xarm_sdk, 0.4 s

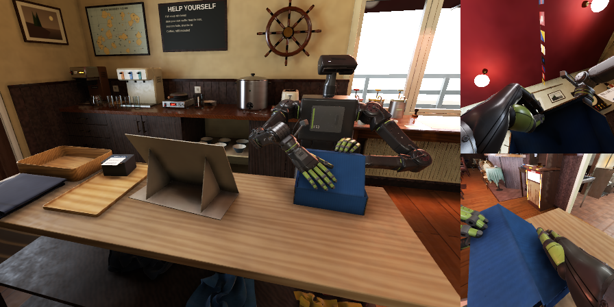R 561 -53 103, -40 36 -84, 75 66 -7, 30, tips 56 104 74, 27 143 96, 4 153 102, -17 145 98, -40 122 85. L 483 28 179, 89 -45 -4, -3 2 -100, 0, tips 16 -40 124, 21 -54 125, 4 -55 126, -12 -55 122, -28 -54 109. Base. Camera 1460 -116 518, -89 -29 -36, -30 95 -1
right.set_servo_cartesian([560.9, -52.9, 103.0, -175.2, -32.4, 128.8])
right.set_gripper_position(261)
right.move_thumb(56.0, 103.8, 74.3)
right.move_index(27.0, 143.4, 96.5)
right.move_middle(4.4, 153.2, 101.9)
right.move_ring(-17.3, 144.8, 97.7)
right.move_little(-40.1, 122.4, 84.8)
left.set_servo_cartesian([482.8, 28.0, 178.6, -92.1, 0.2, -116.6])
left.set_gripper_position(0)
left.move_thumb(16.0, -40.0, 123.9)
left.move_index(20.9, -53.5, 124.7)
left.move_middle(3.6, -54.9, 125.6)
left.move_ring(-12.3, -55.3, 122.2)
left.move_little(-27.9, -53.6, 109.1)
base.move(0.0, 0.0, 0.0)

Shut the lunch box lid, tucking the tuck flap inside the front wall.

right.set_servo_cartesian([564.4, -34.5, 87.5, -174.4, -33.0, 128.4])
right.move_thumb(56.6, 103.7, 74.3)
right.move_index(27.1, 143.4, 96.4)
right.move_middle(4.5, 153.0, 101.8)
right.move_ring(-17.4, 145.2, 97.2)
right.move_little(-40.2, 122.4, 84.8)
left.set_servo_cartesian([484.1, 27.1, 175.6, -92.5, -0.6, -116.8])
left.set_gripper_position(3)
left.move_thumb(22.6, -62.0, 113.9)
left.move_index(20.7, -50.4, 123.6)
left.move_middle(4.1, -48.0, 122.6)
left.move_ring(-11.4, -48.2, 119.3)
left.move_little(-28.0, -52.7, 109.2)
